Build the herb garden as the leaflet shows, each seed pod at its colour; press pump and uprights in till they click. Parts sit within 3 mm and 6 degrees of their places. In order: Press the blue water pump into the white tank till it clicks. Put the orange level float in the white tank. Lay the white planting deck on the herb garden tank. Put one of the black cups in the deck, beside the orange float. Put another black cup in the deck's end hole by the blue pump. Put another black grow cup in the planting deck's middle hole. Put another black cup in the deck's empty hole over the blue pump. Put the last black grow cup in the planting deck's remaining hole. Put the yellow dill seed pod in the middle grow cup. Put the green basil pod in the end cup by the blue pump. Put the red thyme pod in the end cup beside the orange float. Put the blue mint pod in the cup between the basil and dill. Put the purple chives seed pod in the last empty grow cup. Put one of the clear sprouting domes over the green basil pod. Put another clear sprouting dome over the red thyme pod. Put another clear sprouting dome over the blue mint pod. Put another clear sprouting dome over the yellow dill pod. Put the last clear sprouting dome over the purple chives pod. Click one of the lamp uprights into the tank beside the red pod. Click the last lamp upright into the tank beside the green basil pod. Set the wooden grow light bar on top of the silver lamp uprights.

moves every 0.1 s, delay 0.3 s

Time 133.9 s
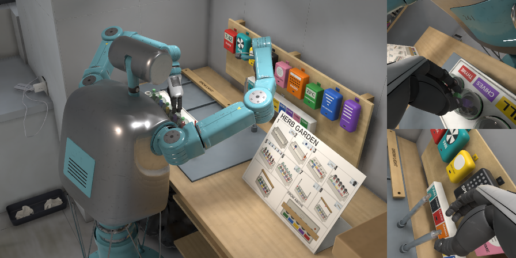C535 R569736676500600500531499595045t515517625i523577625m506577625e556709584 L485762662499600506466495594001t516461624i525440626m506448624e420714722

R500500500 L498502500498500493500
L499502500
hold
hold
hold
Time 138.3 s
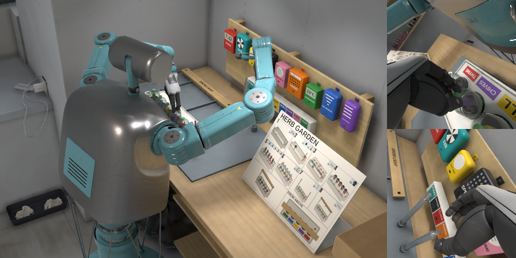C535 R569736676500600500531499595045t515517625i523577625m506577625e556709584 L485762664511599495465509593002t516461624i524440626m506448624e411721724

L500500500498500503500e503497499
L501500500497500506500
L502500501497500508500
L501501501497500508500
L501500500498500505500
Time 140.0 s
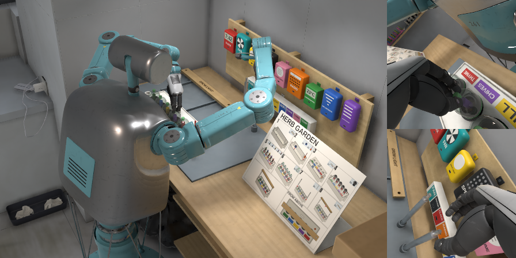C535 R569736676500600500531499595045t515517625i523577625m506577625e556709584 L485762664500600492464508593002t516461624i524440626m506448624e416720724

hold
hold
hold
hold
hold
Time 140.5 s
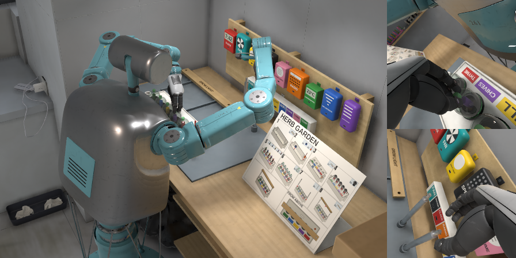C535 R569736676500600500531499595045t515517625i523577625m506577625e556709584 L485763664500600492464508593002t516461625i524440626m506448624e416720724

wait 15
R500502500t500502500 Lt500495498i499508498
R500510500499500501500t500507500i500495500m501495500 L500501500t500497499i499504499
R500520500 Lt500501500i499500500m500500499
R500530500t500506500m500495500 L500501500i499499500m500499500
R500537500t500505500i500495500m500495500e507515494 Lt500502500i500498499m500498500
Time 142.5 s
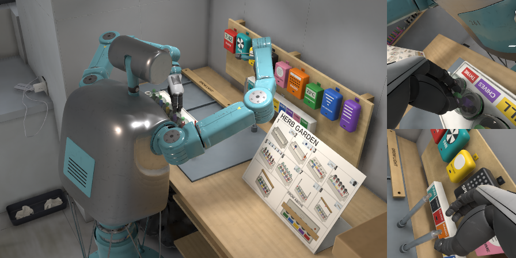C535 R569737676500600500531500595042t515519625i523576625m506576625e556710584 L485763664500600492464508593002t516461625i525439626m506447624e416721724

R500539499t500504500m500495500e506513493 L500501500t500503500i500498499m500497500
R500538499t500505500i500495500m500495500 Lt500504500i500497499m500495500
R500531500t500505500i500495500m500495500 Lt500512500i499493500m500488501
R500525500t500505500i500495500m500495500 Lt500514500i500490500m500485502
R500514500t500505500i500495500m500495500 Lt500510500i500494500m500489501
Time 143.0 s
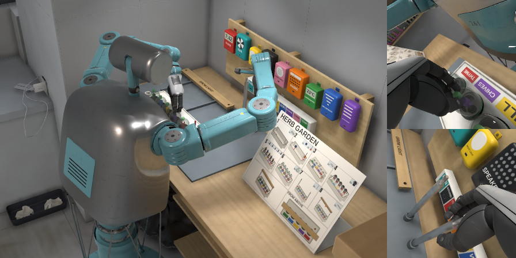C535 R569755676500600500531501595026t515527625i523568625m507568625e559717581 L485763664500600492464508593008t516464625i524436626m506445624e416721724

Rt500505500i500495500m500495500 Li500500499
Rt500505500i500495500m500495500 Li500503500
Rt500505500i500495500m500495500
Rt500501500i500495500m499500500
Rt500505498i500499499m500498499
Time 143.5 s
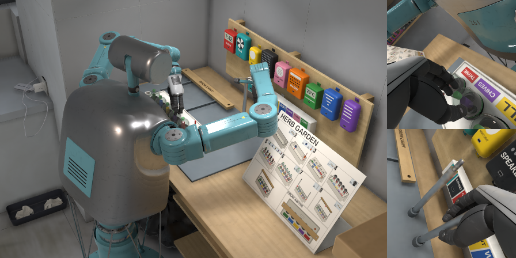C535 R569762675500600500531500595011t515534625i524561625m507560625e560720580 L485763664500600492464508593031t515476625i524429625m506431625e416721724

Rt501511496i499497498m500496498
Rt502516494i499495497m500493497 Lt500499500
Rt501512496i499495498m500494497
R500494500t501510497 Lt500505500i500495500m500495500
R500483500 Lt500507500i500493500m500493500
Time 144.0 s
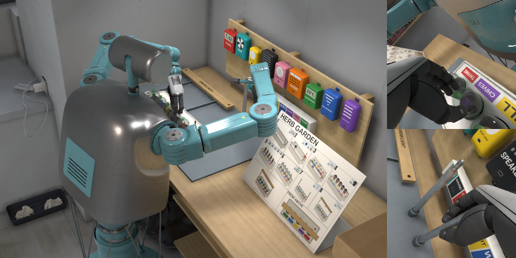C535 R569762675500600500531501595008t515536624i524559625m507560625e560720580 L485763664500600492464508593031t515476625i524430626m506431625e416721724

R498469500500496500500t501511497
R495459498500490500500
R490457494500485500500
R484459489500482500500t501511496i498493498m499497499
R477466485500482500500e499487492
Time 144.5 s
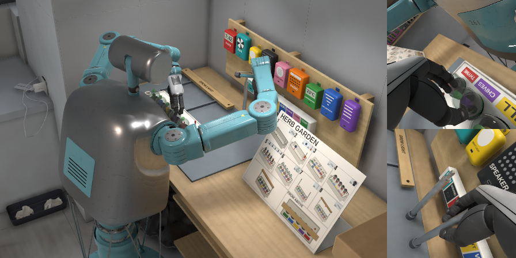C535 R568751675500600499525501597007t515536624i524560625m507558624e559717581 L485763664500600492464508593043t515482625i524424626m506424625e416721724

R470474481500482500500t501512496i498491497e501490488
R465484478500481500500t502512496i498490497m500497499e503496485
R462492476500481501500t502513496i498489497e504500484
R461496475500482501500t502514495e504502485
R460499475499482501500m500496499e503502488
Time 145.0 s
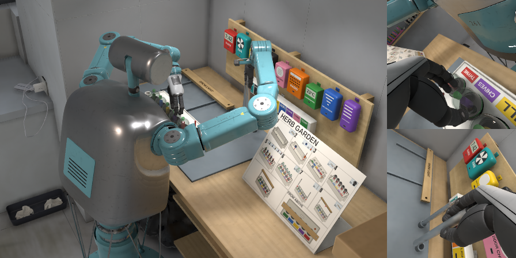C535 R555735667500600500492500600007t515537624i524561626m506557624e559712576 L485764664500600492464508593044t515483625i524424626m506424625e416721724

R461501476499481501500i498489496
R461500476500481501500
R461500476500482500500 L504495501
R461500476499482500500 L511486504500499500500
R461500476499482501500e501501496 L520480509500495500500
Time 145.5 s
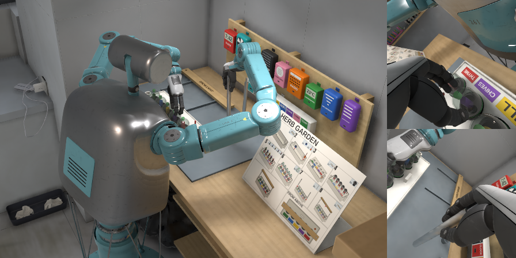C535 R535734654500600500460500592006t514537624i524560626m506556624e561713569 L485763664500600492464508593044t515483625i524424626m506424625e416721724

R461500476499482501500e500499499 L530478513501488501500
R461502476500482501500 L536479514502483501500e518482493
R460504476500482501500 L538482515502481501500e517481492
R466508478500487501500 L538484515501480501500e518482491
R475512484499493500500 L539486516501480501500e518484491
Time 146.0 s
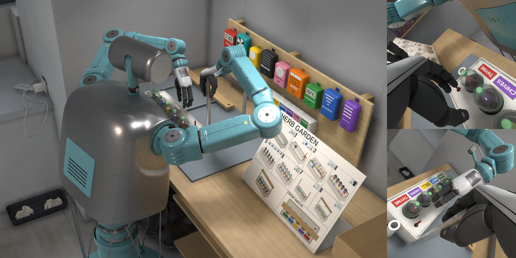C535 R514734642500600500432501574006t514537624i524560626m506556624e561714568 L497754669500600493450506587044t515483625i524423626m506424625e423715722

R486511491 L539486516502481500500
R494506497 L539485516502481500500
R498501499 L538485516502480500500
R500500500500500501500 L538486515502480500500
L539486515502481500500e524482481
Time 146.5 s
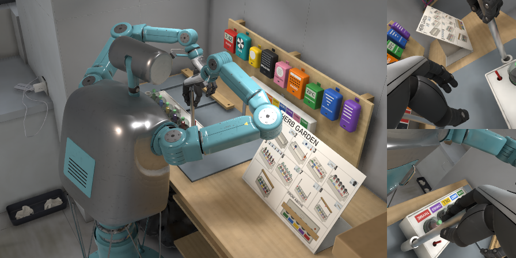C535 R502738635501600499424501565006t514537624i524560626m506556624e561715568 L517746677500600495424503564044t515483625i524423626m506424625e433707716

Rt503514495i498489496m500498499 L539486516502481500500
L539485516502480500500
L538486516502480500500
R500500500 L539487516502481500500
L541489516502481500500
